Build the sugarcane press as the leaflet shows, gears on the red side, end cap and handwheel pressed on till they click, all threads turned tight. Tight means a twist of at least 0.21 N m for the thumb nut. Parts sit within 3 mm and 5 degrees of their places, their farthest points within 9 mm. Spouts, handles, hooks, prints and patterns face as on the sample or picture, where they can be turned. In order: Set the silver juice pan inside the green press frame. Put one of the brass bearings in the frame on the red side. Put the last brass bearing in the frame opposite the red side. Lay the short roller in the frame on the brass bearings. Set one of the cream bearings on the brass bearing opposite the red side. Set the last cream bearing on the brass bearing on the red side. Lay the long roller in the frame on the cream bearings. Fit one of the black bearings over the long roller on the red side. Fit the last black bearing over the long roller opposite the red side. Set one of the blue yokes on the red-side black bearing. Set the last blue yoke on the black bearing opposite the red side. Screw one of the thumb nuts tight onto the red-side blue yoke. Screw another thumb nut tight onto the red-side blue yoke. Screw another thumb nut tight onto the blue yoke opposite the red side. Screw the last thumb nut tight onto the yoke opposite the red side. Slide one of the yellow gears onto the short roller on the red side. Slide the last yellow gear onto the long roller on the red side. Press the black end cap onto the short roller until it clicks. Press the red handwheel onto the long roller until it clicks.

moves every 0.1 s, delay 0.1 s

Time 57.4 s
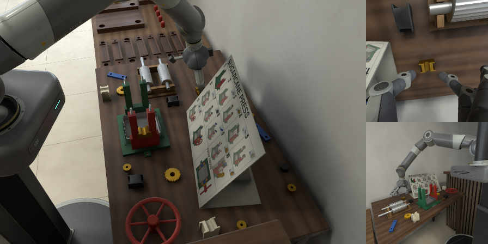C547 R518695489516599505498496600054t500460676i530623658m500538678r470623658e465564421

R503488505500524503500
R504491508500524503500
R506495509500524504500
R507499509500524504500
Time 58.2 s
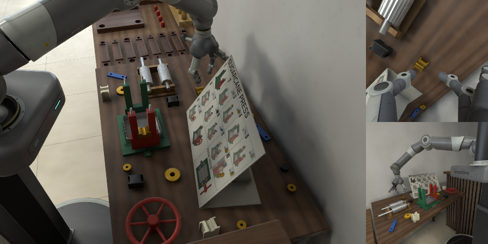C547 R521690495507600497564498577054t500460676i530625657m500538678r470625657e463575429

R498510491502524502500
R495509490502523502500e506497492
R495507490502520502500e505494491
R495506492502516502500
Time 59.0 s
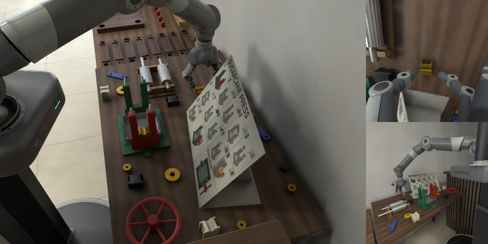C547 R519697490500600500596500527054t500460676i530625657m500538678r470625657e465575427

hold
R500500499500500500500
hold
hold
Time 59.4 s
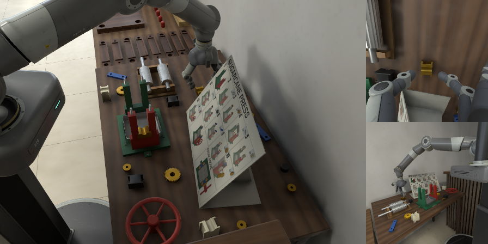C547 R519698490500600500597500526054t500460676i530625657m500538678r470625657e465575427

R499507501t500504500m500496500
R499513501t500505500m500495500
R499517500
R500516500501500500500t500506499i500499501m500491498r500498502
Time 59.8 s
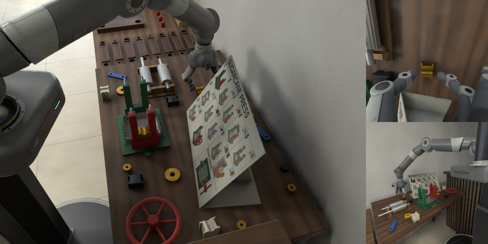C547 R519701490500600500597500526048t500463676i530625657m500534678r470625657e465577427

R500512500t500501500i500499500m500499500r500500499
R500507500t500506499i500498501m500491498r500498502
R500505500t500499500i500501499m500503501r500501499
R500503500i500505496r500504496
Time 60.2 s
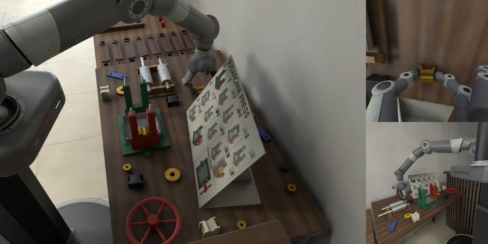C547 R519706490500600500597500526037t500468675i530620661m500528677r470622660e466581428

Ri500505496r500503497
Rt500498501r500503497
hold
hold
Rt500505500m500496500r500503498
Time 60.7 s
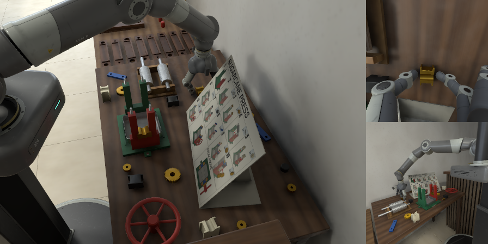C547 R519707490500600500597500526044t500465676i530623658m500532678r470622659e466582428

hold
Rt500505500m500496500
Rt500505500m500496500
Rt500505500m500496500
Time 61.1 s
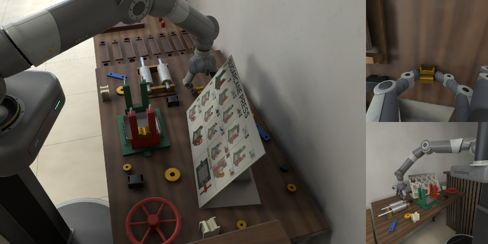C547 R519707490500600500597500526036t500470676i530623658m500528678r470624657e466582428

Rt500505500m500496500
Rt500500499m500496500
Rt500505498i500501499m500492498r500499501
Rt500516494i500498502m500476491r500494505
Rt500527489i500494505m500462482r500493506
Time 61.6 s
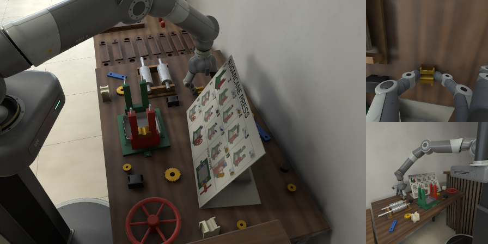C547 R519707490500600500597500526030t500472676i530623659m500525678r470624657e466582428

R500498499t500529488i500491507m500460479r500492506
R499495499500499500500t500529488i500491507m500459479r500492506
R493486496500494500500i500494504r500492506
R484473491500488500500i500497502r500492505
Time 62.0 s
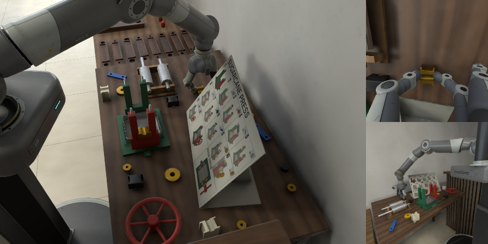C547 R518706490500600500596500528026t500475675i530611669m500524677r470615665e466581428

R476462487500483500500r500492505
R470458484500479500500r500492505
R468459482499477501500r500492505
R468461482499476501500i500502498m500458478r500492505
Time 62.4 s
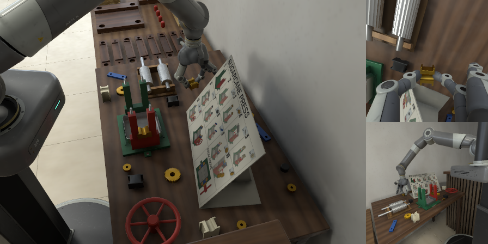C547 R507690484501600501585499553026t500475675i530606672m500524677r470605671e463561422

R468462483499475501500r500492504
R469463484499475501500
R470463486499476501500
R471463486499476501500r500497501
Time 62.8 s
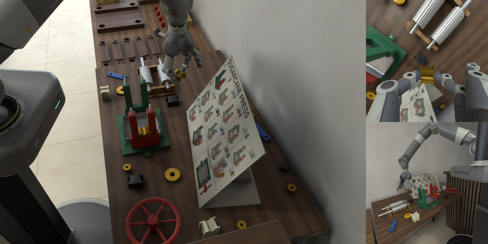C547 R494674477500600501559499581026t500475675i530602674m500524677r470597676e457541413

R471462487499475501500
R471462487499475501500
R469465485499476500500
R465470480499476500500
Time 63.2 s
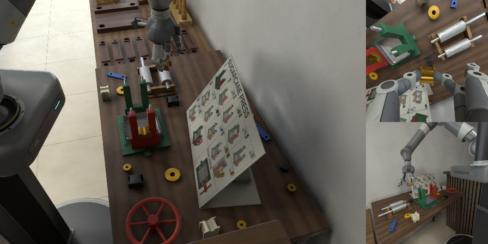C547 R481657471501600501525499597026t500475675i530602674m500524677r470594676e449527403

R461477474500476501500
R459485469500476501500
R463496470499479501500
R471507476499484501500
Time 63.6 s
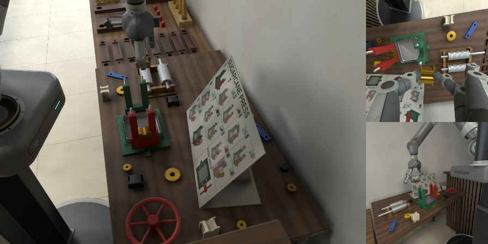C547 R464649459501600501489499599026t500475675i530602674m500524677r470594676e438514392

R482512486499489501500
R492511494499494501500
R498507498
R500503499500499500500
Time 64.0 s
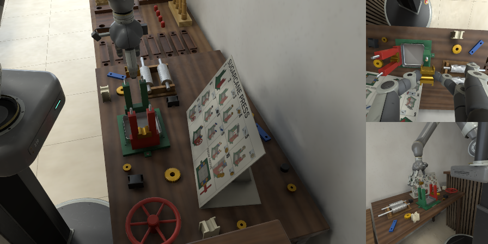C547 R457654454500600500475500597026t500475675i530602674m500524677r470594676e436512389

hold
hold
hold
R500508499500500501500
R500516499
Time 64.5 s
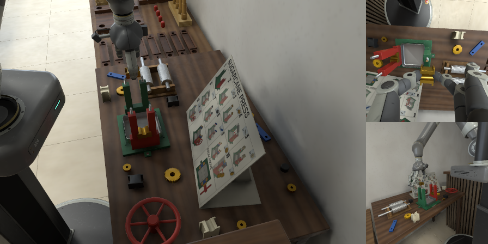C547 R457654454500600500474500597026t500475675i530602674m500524677r470594676e436513390

R500518499
R499515500
R499510499500500500500
R500506499
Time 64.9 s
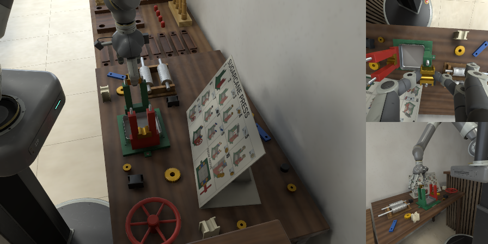C547 R457661454499600500474500597026t500475675i530602674m500524677r470594676e441516393

R500504500
R500503500
hold
hold
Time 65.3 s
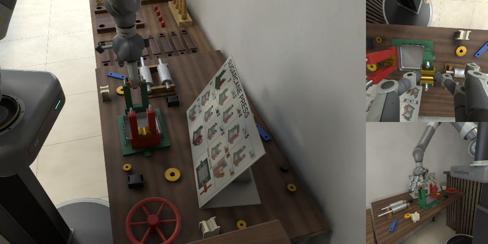C547 R457664454499600500474500597026t500475675i530602674m500524677r470594676e442517394

hold
R499507500
R499517500
R500528500
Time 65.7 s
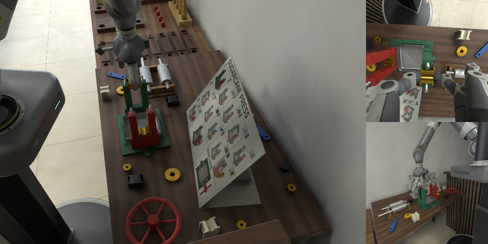C547 R457667454499600500474500597026t500475675i530602674m500524677r470594676e443518395

R500536500
R500537499
R500532499
R500523500
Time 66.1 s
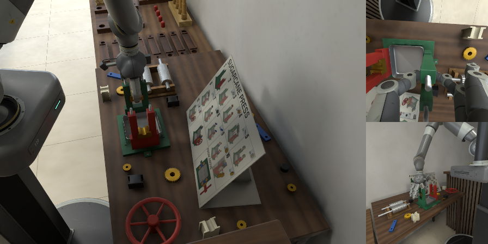C547 R457682454499600500474500597026t500475675i530602674m500524677r470594676e449526404

R499514500
R499506499
R500503499
R500502500
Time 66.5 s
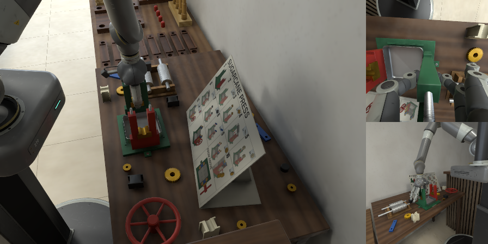C547 R457688453499600500474500597026t500475675i530602674m500524677r470594676e450531408

R500502500
hold
hold
hold
hold
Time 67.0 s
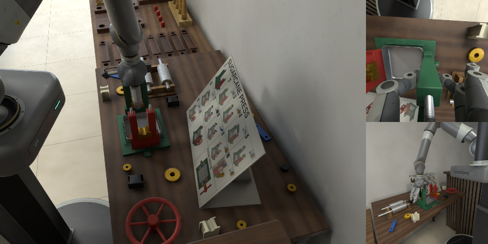C547 R457689453499600500474500597026t500475675i530602674m500524677r470594676e451531409

R500500500t500517494i500507496m500466487
Rt500503503i500506496m500489498r500499500
Rt500470509i500499500m500519507r500498501
Rt500446504i500493503m500554504r500497502
Rt500444500i500488505m500554502
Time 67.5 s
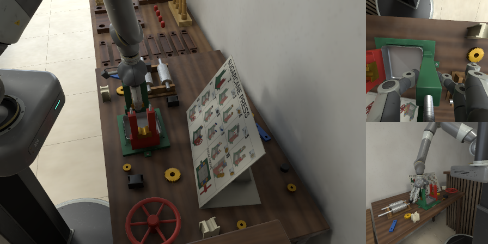C547 R457689454499600500474500597045t500462682i530600675m500531682r470593677e451531409

Rt500455493i500493502m500538497r500498501
Rt500477493i500493501m500524493
Rt500486494i500503497m500516495
Ri500505496
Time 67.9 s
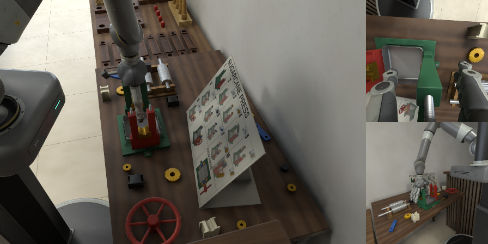C547 R457689454499600500474500597148t500412678i530585682m500583680r470591678e451531409

R500497500t500505499i500497497m500494499r500492500
R500492500t500511500i500491499m500489500r500488500
R500479500t500511500i500490499m500489500r500489500
R500462501t500509499i500491499m500490499r500490499
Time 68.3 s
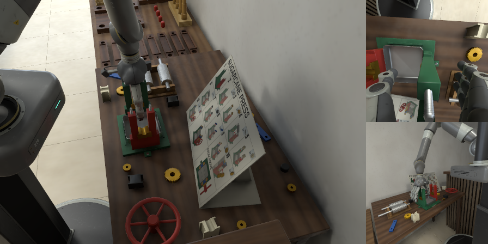C547 R457686454499600500474500597140t500416677i530580679m500580679r470581679e450530408

R502450503499505500500t500507499i500490499m500490499r500489499
R503447506498514500500t500507499i500489499m500489499r500489499e482475475
R505449512497520500500t500507500i500489500m500488500r500488500
R507453519496523501500t500507499i500488500m500487500r500487500
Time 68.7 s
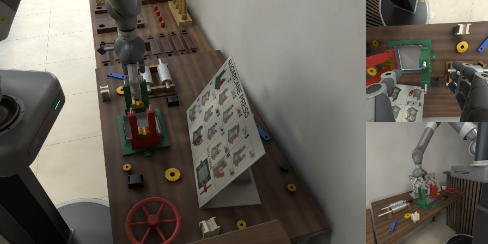C547 R458668455500600499483501599121t500424676i530570678m500569678r470569678e443520398

R509463529496524501500t500508499i500487500m500487500r500487500
R512478538497525501500t500509500i500488500m500488500r500487500
R514495542497525501500t500509500i500488500m500487500r500487500
R515507542496524501500t500510500i500488500m500488500r500488500
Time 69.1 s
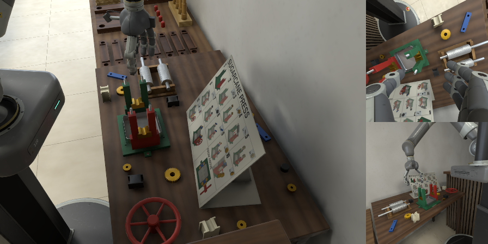C547 R463651469497600494524506597095t500434676i530554678m500552678r470552678e439518400

R516515540497524501500t500511500i500488500m500489500r500489500
R517518538498524501500t500511500i500495500m500495500r500495500
R519520536498524501500t500511500i500495500m500496500r500496500
R520522535498524501500t500512500
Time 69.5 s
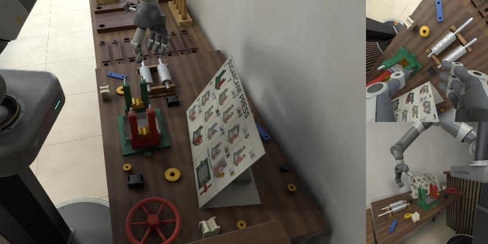C547 R470658486492599490557512581073t500445676i530543678m500541678r470541678e445531415

R520525534498524501500t500512500
R520527533499524502500t500506500i500496500m500496500r500495500
R519531532499524502500i500499500m500499500r500499500
R518536530499524502500t500505499i500497500m500498500r500498500
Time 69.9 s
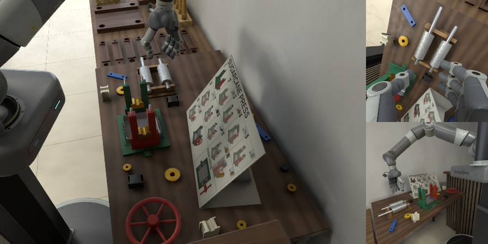C547 R477667499486599490580517558060t500456676i530540678m500539678r470539678e451550428

R514538525500521501500t500503500i500501500m500502500r500502500
R509535516501517501500t500502500
R503527508501512501500
R501518503501508500500
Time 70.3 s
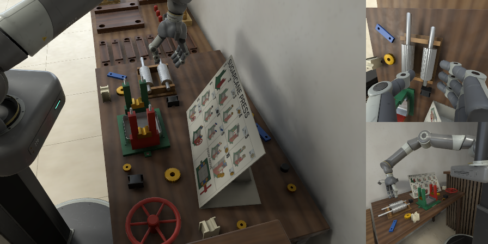C547 R483684510480598494594521528057t500458676i530539678m500539678r470539678e453571437

R499511501501504500500
R499506500501502500500
hold
hold
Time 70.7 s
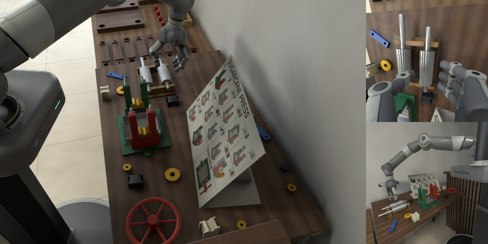C547 R483689511479598496595521522058t500458676i530539678m500540678r470539678e454575438

hold
hold
R498510500
R496521499499500499500
R495526499
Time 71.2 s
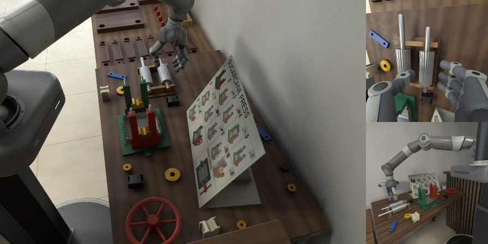C547 R483690511479598496595521522058t500458676i530539678m500540678r470539678e454576438

R495524499500500500500
R496518498
R497513498
R498507500
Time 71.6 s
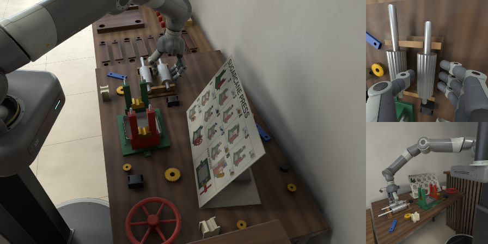C547 R481700511480598495595521522058t500458676i530539678m500540678r470539678e454582440

R499504500
hold
hold
hold
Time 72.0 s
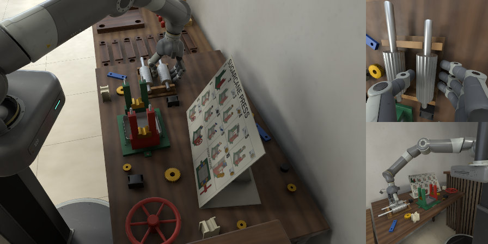C547 R480703511480598495595521522058t500458676i530539678m500540678r470539678e454583440

Rt500505500i500495500m500495500r500495500
hold
Rt500505500i500495500
Rt500505500i500495500m500495500r500495500
Rt500505500i500495500m500495500r500495500
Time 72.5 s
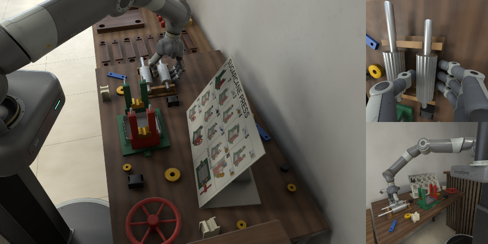C547 R481703511480598495595521522050t500462676i530535678m500535678r470535678e454583440

Rt500499500i500495500m500495500
Rt500499500i500495500m500495500r500496500
Ri500495500m500495500r500496500
Ri500499500m500495500r500496500
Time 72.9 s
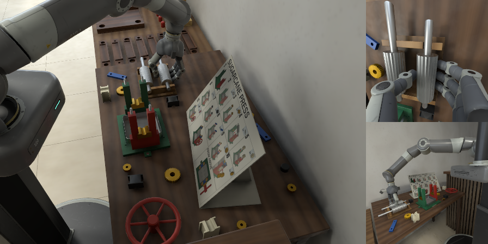C547 R481703511480598495595521522043t500463676i530530678m500530678r470530678e454583440

Rm500501500r500499500
Rt500511498i500495499m500496499r500496499
Rt500523493i500488497m500490497r500491497
Rt500531489i500484495m500484495r500485495
Ri500484495
R500498500i500483495m500484495r500484496
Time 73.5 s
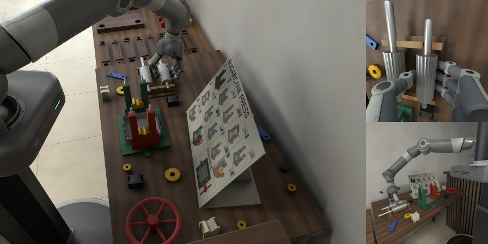C547 R480703511480598495595521522038t500466675i530527678m500528678r470528677e454583440

R500495500500499500500
R501490500500496500500
R501483500500493499500
R502475500501489499500
R502469499501485499500
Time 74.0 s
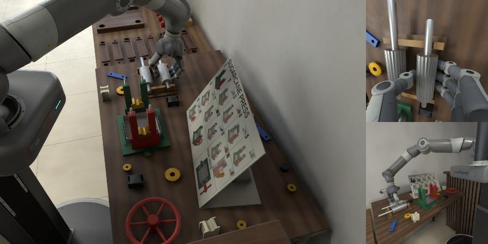C547 R480702510480598494594521526038t500466675i530528678m500528678r470527678e454582440

R501461497501481499500
R498458494501477499500
R497459491501475499500
R495463487500474499500
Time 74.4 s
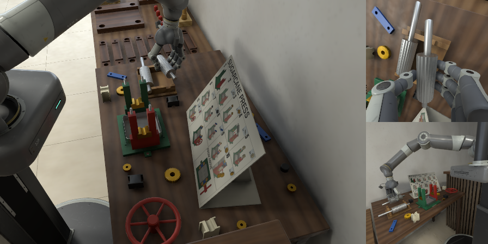C547 R481688509485598490583518553038t500466675i530528678m500528678r470528678e452571438

R494465485501474499500
R493467484501474499500e499467484
R492469481501474499500e500469483
R491472480501474500500e497469483
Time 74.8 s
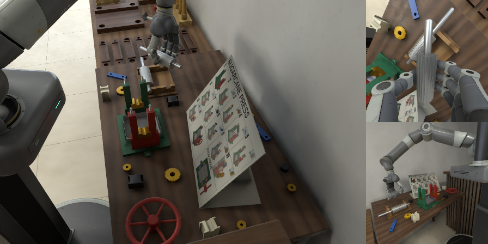C547 R479676504490599488560516578038t500466675i530528678m500528678r470528678e451556433

R490475479501475500500
R490476478501475500500
R490477477501475500500
R490478476501474500500
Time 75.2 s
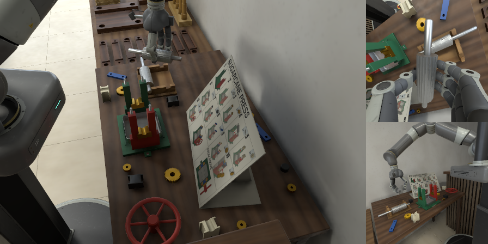C547 R475666495497599487525513596038t500466675i530528678m500528678r470528678e449543424

R491480476501474500500
R491480476501475500500
R492480475501475501500
R492481475501475501500
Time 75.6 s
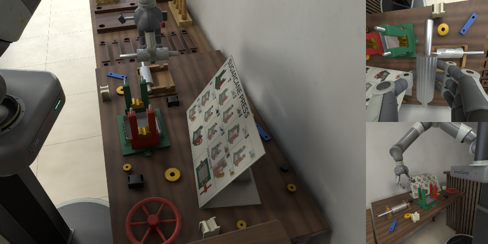C547 R471658484502599490481511598038t500466675i530527678m500528678r470528678e447531414

R494481474501475501500
R494481474501474501500
R495482473501474501500
R495484472501475501500
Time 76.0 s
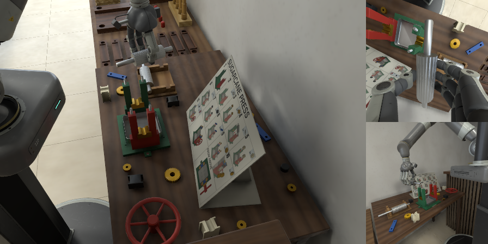C547 R468653474505600493449508586038t500466675i530527678m500528678r470528678e444522402

R496485471501475501500
R497486471500475502500
R497487470500474502500
R496489469500474502500
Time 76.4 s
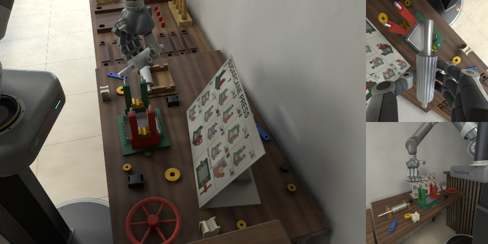C547 R466647461505600497417506555038t500466675i530527678m500528678r470528678e441515389

R495492467500475502500
R495495466500475502500
R495501467500474502500
R494508468500474502500
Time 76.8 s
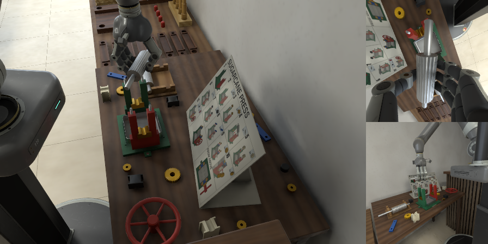C547 R464646446503600499402503519038t500466675i530527678m500528678r470528678e437510378

R495514474500477501500
R496517484500481501500
R498515492499486501500
R499510497499491501500
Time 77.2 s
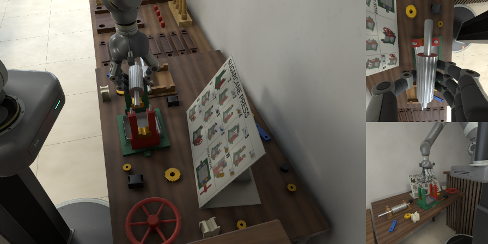C547 R462653435500600500401501484038t500466675i530527678m500528678r470528678e440511372

R499503499500495500500
R499499499
hold
R500496500500500500500
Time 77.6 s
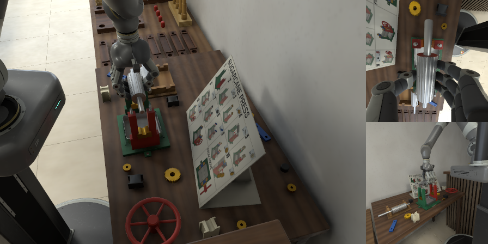C547 R462658435500600500403500474038t500466675i530527678m500528678r470528678e443514373

hold
hold
hold
R499503499
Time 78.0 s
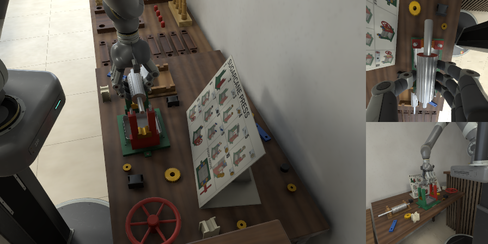C547 R462658435500600500403500474038t500466675i530527678m500528678r470528678e444514373

R499513499501499500500
R499524499
R499531500501500500500
R499532500
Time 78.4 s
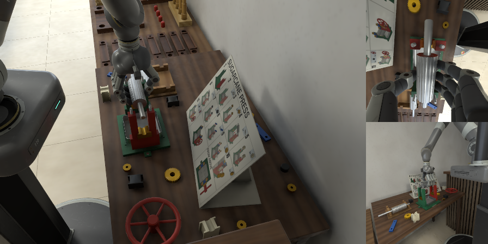C547 R462665434499600501404500473038t500466675i530527678m500528678r470528678e448517376

R499528500
R499518499
R499509499
R500501499
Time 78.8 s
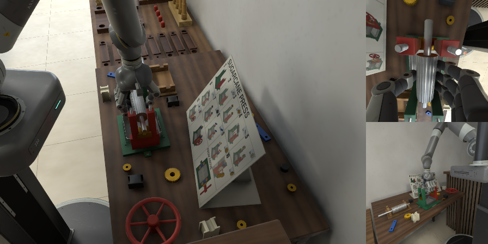C547 R462678435499600501404499474038t500466675i530527678m500528678r470528678e456525384

R499498499
R500497500
R499498500
hold
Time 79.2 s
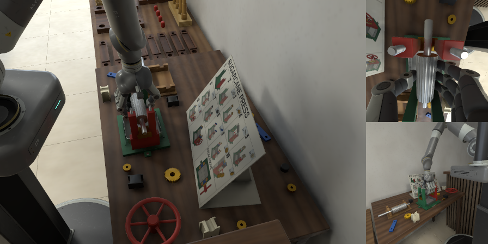C547 R462681435499600501404500474038t500466675i530527678m500528678r470528678e457526385

hold
hold
R500503499
R501511499
